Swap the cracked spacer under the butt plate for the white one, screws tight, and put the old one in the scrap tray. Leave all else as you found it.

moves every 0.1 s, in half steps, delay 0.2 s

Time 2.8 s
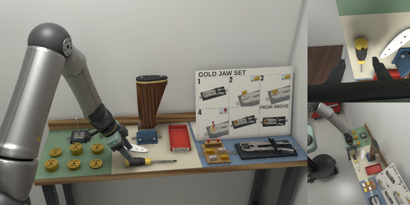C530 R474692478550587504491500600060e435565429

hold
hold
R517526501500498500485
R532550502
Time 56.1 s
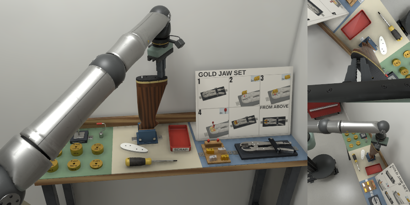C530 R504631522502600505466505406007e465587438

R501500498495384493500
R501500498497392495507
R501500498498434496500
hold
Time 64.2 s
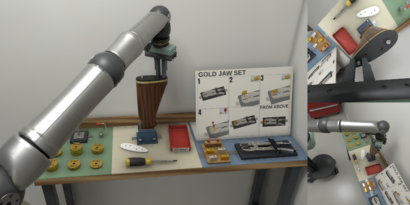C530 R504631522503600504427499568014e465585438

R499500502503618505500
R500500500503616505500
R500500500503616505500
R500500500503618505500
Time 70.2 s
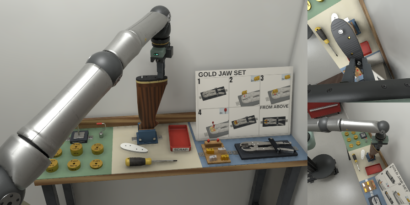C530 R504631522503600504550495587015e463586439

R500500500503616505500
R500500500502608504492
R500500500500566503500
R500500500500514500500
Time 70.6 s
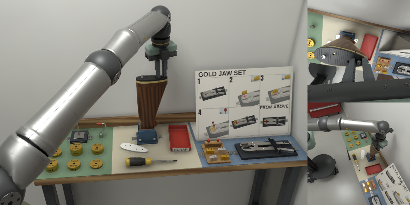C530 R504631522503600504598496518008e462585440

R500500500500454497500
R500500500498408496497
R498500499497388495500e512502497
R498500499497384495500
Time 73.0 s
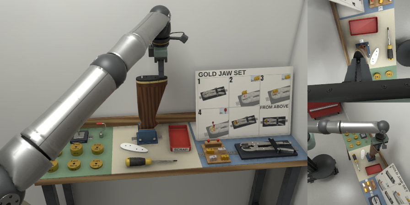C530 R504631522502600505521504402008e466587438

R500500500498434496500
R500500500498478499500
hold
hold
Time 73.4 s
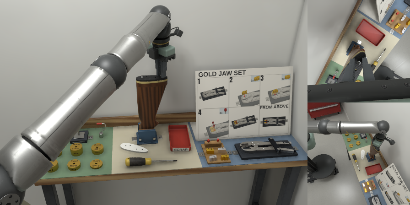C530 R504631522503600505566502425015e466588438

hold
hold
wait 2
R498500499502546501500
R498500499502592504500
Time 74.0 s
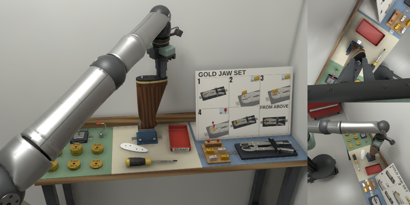C530 R504631522503600504566502425015e465588439

R501500498503608505500e507502498
R500500503503610505500
R501500498503612505500
R497500500502612504500
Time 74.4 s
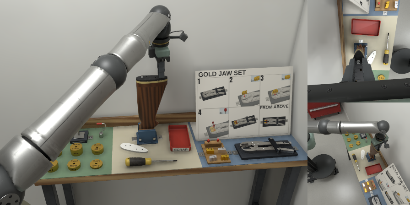C530 R504631522502600505496505400015e466588438

R501500498502610504500
R499500502503610505500
R500498500503610505500
R500498500503610505500
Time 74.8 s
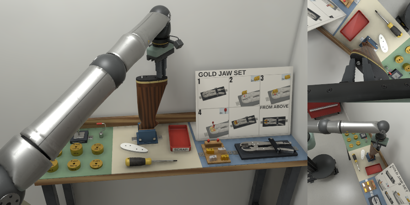C530 R504631522503600504422505437015e465587438

R500502500503610505500
R501500498503610505500
R500500500503612505500
R499500502503612505500
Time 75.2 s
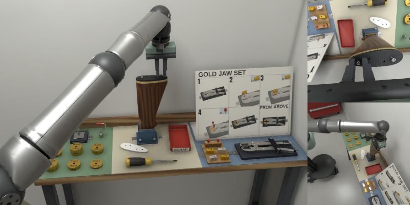C530 R504631522503600505401502516015e465585438

R500500500503610505500
R500500500503610505500e502504504
R498500499502610507500
R501500498503610505500
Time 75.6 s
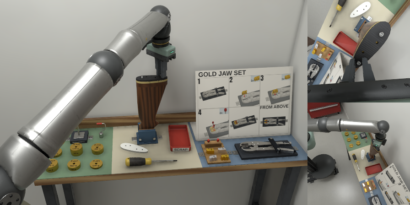C530 R504631522503600505447497585015e464585438

R500498500502610504500
R500500500503612505500
R500502503503612505500
R501498498503610505500
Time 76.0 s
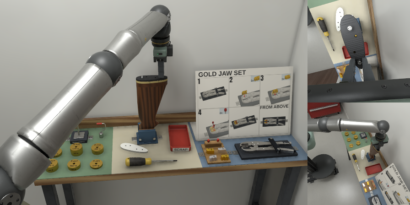C530 R504631522503600504528495596015e463585439

R499500502503610505500
R500500500502604504492
R500500500502562501500
R498502499500512500500
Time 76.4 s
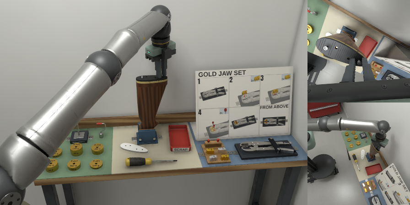C530 R504630522503600504590496544008e462585440

R498502499498456499500
R498502499497412497497
R498502499497392497500
R498502499497388495500e512502497
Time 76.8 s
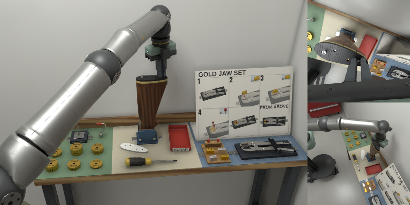C530 R504630522503600505576495565008e462585439

R498502499497388495500
R498502499495386496500
R498502499495386496500
R498502499497386495500
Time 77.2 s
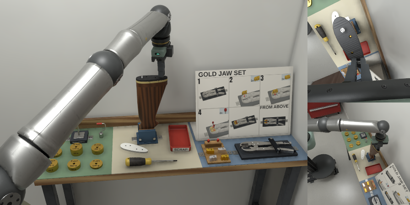C530 R504630522503600505491496600008e463586439

R498502499497388495500
R498502499495388496500
R498502499495388496500
R498502499497386495500
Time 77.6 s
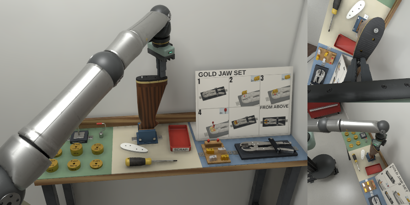C530 R504630522502600505427498568008e464586439

R500502497495386493500
R500502497495386493500
R500500497497388495500
R500500497497388495500
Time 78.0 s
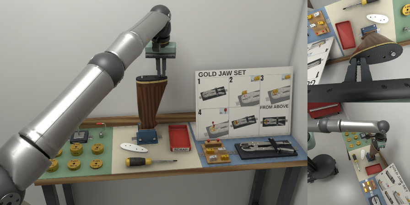C530 R504630522503600505401503490008e464586438

R500500497497386495500e510506498
R500500497495388493500
R500500497495388493500
R500500497497388495500
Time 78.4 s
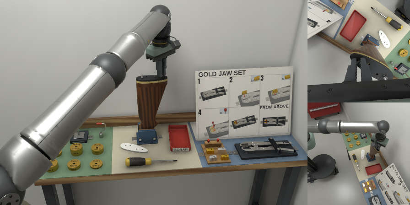C530 R504630522503600505442506419008e465587438

R500500497495388496500
R500500497497386495500
R500500497497386495500
R500500500497396495500
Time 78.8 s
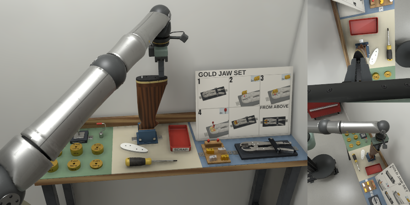C530 R504630522503600505523504403008e466587438

R500498500497436497500
R501496498498476499500
hold
hold
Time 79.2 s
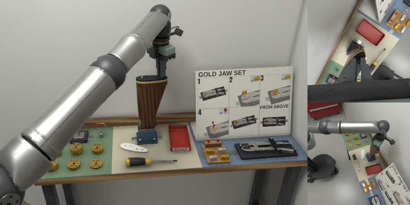C530 R504630522503600504567502426008e465588438

R500500500
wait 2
R500502500
R500504500500500500508
R500504500
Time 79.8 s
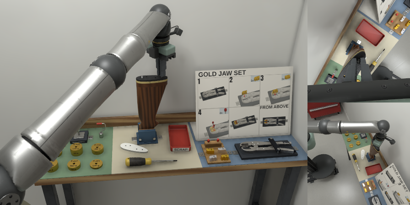C530 R504630522503600504567501426008e465588438

hold
hold
R500498500500508500504
R500494500502546501500
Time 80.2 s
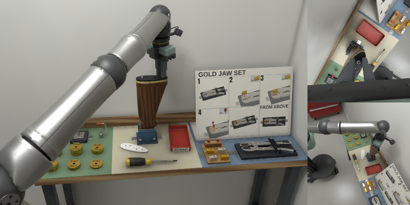C530 R504630522503600504567501426016e466588438

R498488499502588504500
R498484499503606505500
R496484499503610505534
R487490500503610503500e503482490
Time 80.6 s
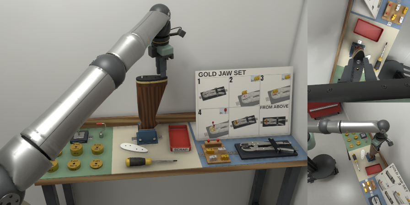C530 R504629522503600504527503404020e464587439

R477496500503610500500e512470479
R471498497503610500500e506462477
R467498496504610498500e498460480
R461500497504612498500
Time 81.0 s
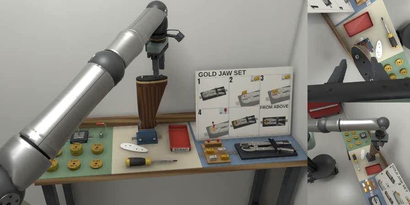C530 R500627522505600504447506415054e465581436

R463502496506612499500
R468500498507610498500
R473498499507610498500
R483500499510610500500
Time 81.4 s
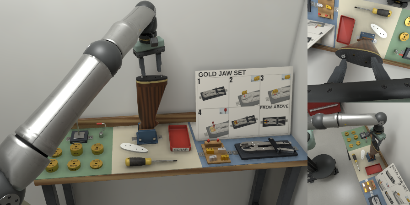C530 R492627521509600502402509484054e462573433

R494502498511610499500
R500500500511610499500e493494502
R496502502512610502500
R501502498512608502500
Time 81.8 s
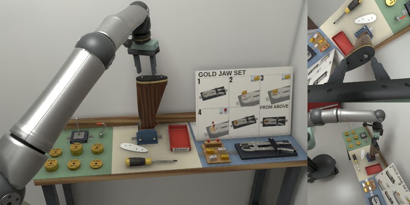C530 R489627521511599501423508563054e459570433

R500500500512602502500
R499500502507562501500
R502500501503520500500
hold
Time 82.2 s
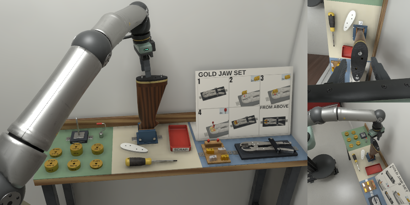C530 R489627521510599501488501599054e457569434

R498500499500500500500
hold
hold
R502514501
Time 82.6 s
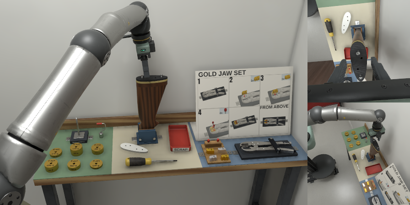C530 R489627521511599501491500600054e457569433

R502528501500502500500
R503526500
R501516498
R500508500
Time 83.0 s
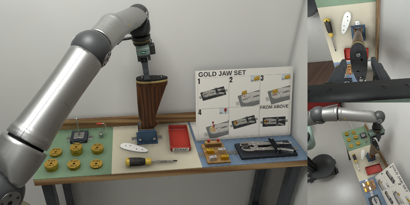C530 R489631521511599501492500600054e457570434

R502504501
R500502500
hold
R500500500500500500460
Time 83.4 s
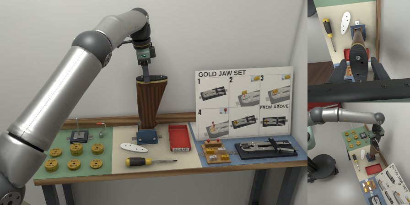C530 R489633521511599501492500600054e458570434

R500500500500500500460
R500500500500500500460
R500500500500500500490
R500498500500500500490
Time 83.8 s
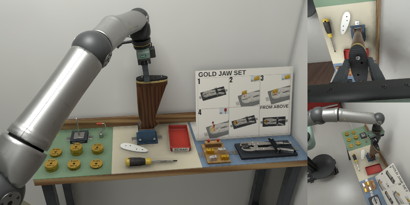C530 R489633521511599501492500600041e458570434

R500496500500500500490
R500490500
R500484500
R500478500
R500470500
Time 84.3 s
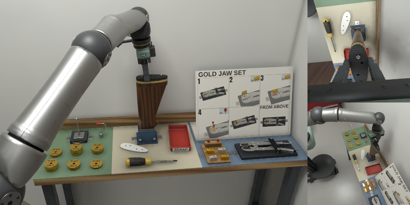C530 R489631521511599501492500600041e457570434

R493466492
R483464479500504500500
R470472458500510500500e498444455
R453488437500516500500
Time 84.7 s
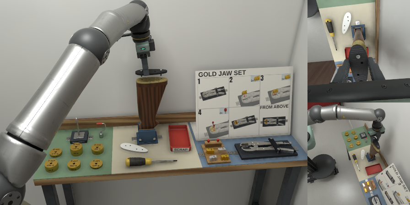C530 R488624519511599501493500600041e456565431

R445510425500520500500
R444530426499522502500
R457554442499524502500
R472576462499522502500
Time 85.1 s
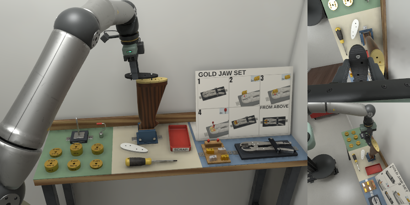C530 R477626504511599500508500600041e453549417

R482590478499520502500
R487596484500520500500e510516516
R488598486500520500500
R491596485500520500500
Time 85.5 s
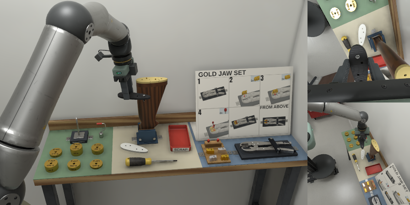C530 R472644497510599497524500597041e452549417

R490596487500516500500
R490596487
R490596487e513534526
R492596488e514538527
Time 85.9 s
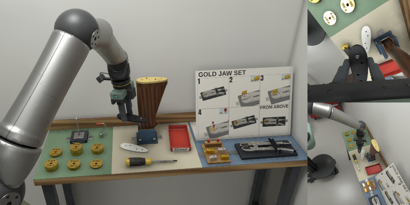C530 R470666494510599496535501594041e454555424

R490586490e509536528
R492568491500502500500e504528524
R496542492
R500518497
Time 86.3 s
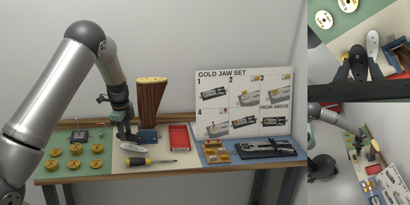C530 R468685492510599496535501594041e456563430

hold
R500498500
hold
hold
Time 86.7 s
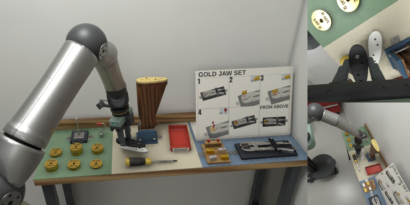C530 R468687491510599496536500593041e456564430

hold
R502510520
R507522539
R510530554500502500500
R510532554
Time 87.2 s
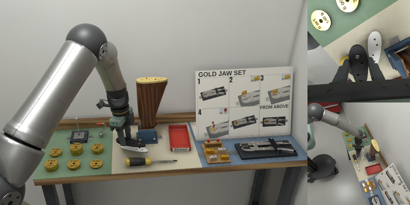C530 R468688494510599496536501593041e456568433

R506534541501502498500
R504534521
R501524508
R500514503
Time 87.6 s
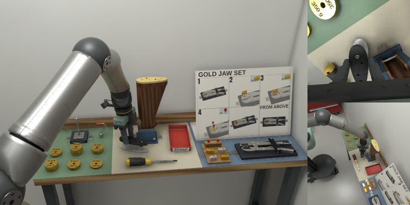C530 R470696504510599495537501593041e456578440

R500510500
R501512498e508510499
R500514497
R498514499
